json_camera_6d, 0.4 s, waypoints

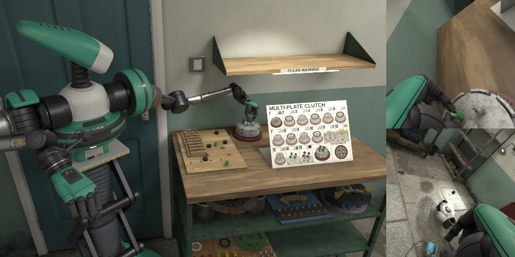R -251 218 740, 10 93 36, 80 14 -58, 5, tips 15 32 125, 16 61 126, 7 43 74, -10 40 66, -21 39 59. L 330 -53 1711, 1 89 46, -92 19 -35, 5, tips 15 -34 124, 15 -62 125, 6 -45 63, -10 -43 56, -22 -42 51. Base. Camera 801, 0 -90 -44
{"right": {"position": [-0.251, 0.218, 0.740], "rotation": [0.591, -0.350, 0.726, 0.800, 0.138, -0.584], "gripper": 0.005, "thumb": [0.015, 0.032, 0.125], "index": [0.016, 0.061, 0.126], "middle": [0.007, 0.043, 0.074], "ring": [-0.010, 0.040, 0.066], "little": [-0.021, 0.039, 0.059]}, "left": {"position": [0.330, -0.053, 1.711], "rotation": [0.403, 0.412, -0.817, -0.915, 0.195, -0.353], "gripper": 0.005, "thumb": [0.015, -0.034, 0.124], "index": [0.015, -0.062, 0.125], "middle": [0.006, -0.045, 0.063], "ring": [-0.010, -0.043, 0.056], "little": [-0.022, -0.042, 0.051]}, "base": [0.000, 0.000, 0.000]}

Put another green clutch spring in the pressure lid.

{"right": {"position": [-0.251, 0.218, 0.740], "rotation": [0.591, -0.351, 0.726, 0.800, 0.138, -0.585], "gripper": 0.005, "thumb": [0.015, 0.033, 0.125], "index": [0.016, 0.061, 0.126], "middle": [0.006, 0.043, 0.074], "ring": [-0.010, 0.040, 0.066], "little": [-0.021, 0.039, 0.059]}, "left": {"position": [0.330, -0.053, 1.710], "rotation": [0.403, 0.412, -0.817, -0.915, 0.195, -0.353], "gripper": 0.010, "thumb": [0.015, -0.030, 0.124], "index": [0.016, -0.066, 0.125], "middle": [0.006, -0.045, 0.063], "ring": [-0.010, -0.042, 0.056], "little": [-0.022, -0.042, 0.050]}, "base": [0.000, 0.000, 0.000]}
